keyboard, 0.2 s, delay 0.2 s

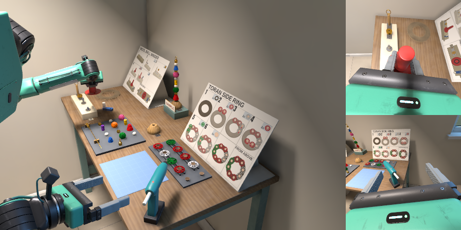R -151 477 528, 74 19 64, 67 -12 -73, 110. L -434 559 1441, -24 64 73, 95 -1 31, 34. Base. Camera 742, 0 46 89, 100 0 0

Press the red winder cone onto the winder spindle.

L> a15 f10 w6 q3 x10
